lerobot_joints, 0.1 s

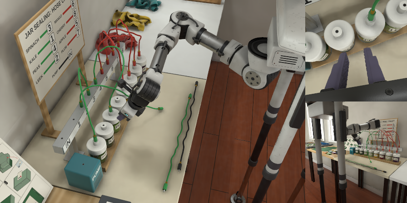R joints 28 101 -94 119 67 -92 101, 720 187 996, 53 -17 -83, -18 -98 9, 26. Torso joints 682. Base. Camera 381 1006 1896, 19 -70 -69, -97 -26 0
{"j1.pos": 27.5, "j2.pos": 101.5, "j3.pos": -93.9, "j4.pos": 118.8, "j5.pos": 66.6, "j6.pos": -92.4, "j7.pos": 101.2, "grip.pos": 24, "t1.pos": 682.4, "forward.pos": 0.0, "left.pos": 0.0, "turn_left.pos": 0.0}

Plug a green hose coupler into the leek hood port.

{"j1.pos": 34.3, "j2.pos": 101.8, "j3.pos": -96.0, "j4.pos": 125.5, "j5.pos": 68.2, "j6.pos": -90.3, "j7.pos": 90.6, "grip.pos": 24, "t1.pos": 684.0, "forward.pos": 0.0, "left.pos": 0.0, "turn_left.pos": 0.0}
